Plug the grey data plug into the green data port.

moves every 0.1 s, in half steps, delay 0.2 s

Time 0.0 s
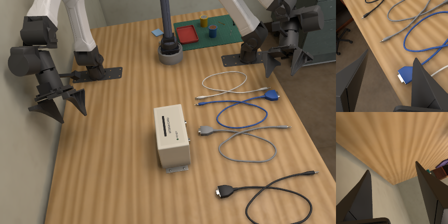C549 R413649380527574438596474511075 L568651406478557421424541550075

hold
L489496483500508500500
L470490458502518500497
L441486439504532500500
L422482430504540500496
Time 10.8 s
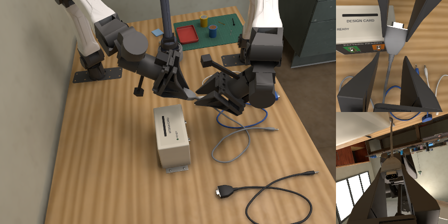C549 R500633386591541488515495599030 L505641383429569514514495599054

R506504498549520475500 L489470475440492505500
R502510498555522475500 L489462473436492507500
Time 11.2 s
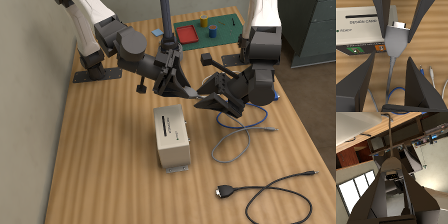C549 R500632386592536487521480596030 L505641382427568503512509599054

R506502494559524471500 L481470485447498519500
R505502488555528471500 L479468489449500521500
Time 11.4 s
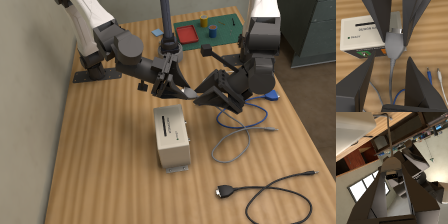C549 R500633386593533485526467591030 L504639381425566493511522597054

R505502482553532473500 L482462493449500521492
R501506482551532475500 L482460497451502523500
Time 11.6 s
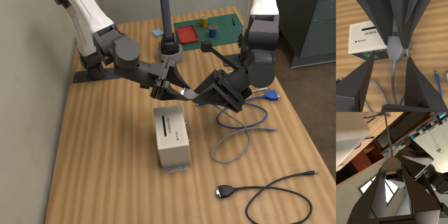C549 R500633386594530483529455584030 L504639381424563486510532594054

R499510480549530477500 L484462503455502520500
R497514480543528480500 L484470509463502518500
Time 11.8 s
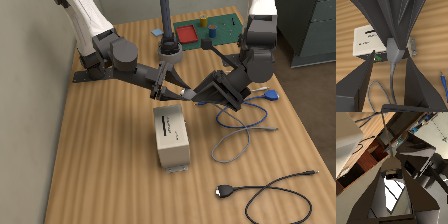C549 R500633385594527481531444577030 L503638381422559480508541591046

R495518482535524484500 L487476513471502516500
R495518486525518489500 L487478513477502513500
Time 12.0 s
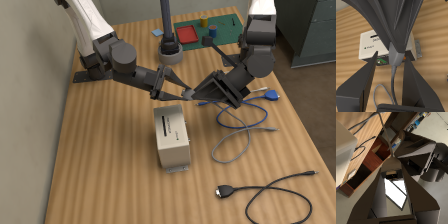C549 R500633385595525479533435568030 L503638381420555475506549587046

R497514486518514493500 L489480511
R497512486
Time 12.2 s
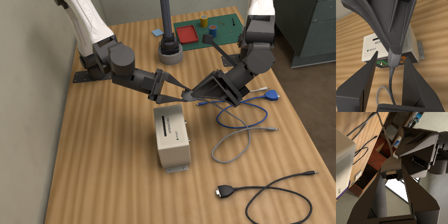C549 R500634385594524477533428561030 L502638382419552473505553585046

hold
hold
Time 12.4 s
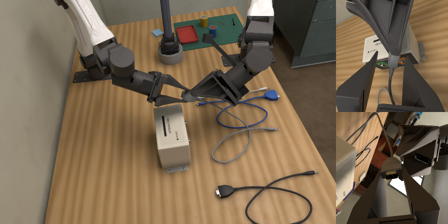C549 R500634385594523476533426558030 L502637382418550471505556583046

hold
hold
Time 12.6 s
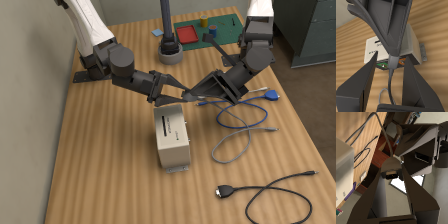C549 R500634385594523475533425557030 L502637382418549470504557582046

L498512502
L504534494494504504488
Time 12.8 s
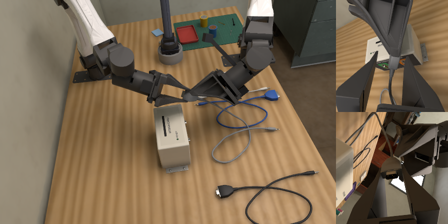C549 R500634385594522475533425557030 L502637382418549470504557582046

L506544492
L506546492
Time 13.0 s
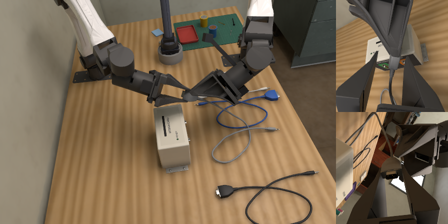C549 R500634385594522475533425557030 L502637382418548470504558581046

L506536496
hold
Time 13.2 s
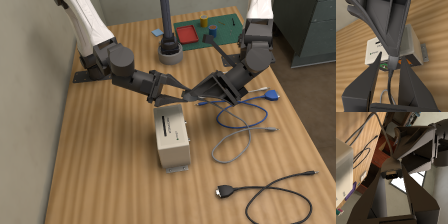C549 R500634385594522475533425557030 L502640381417548470504558581034

hold
hold
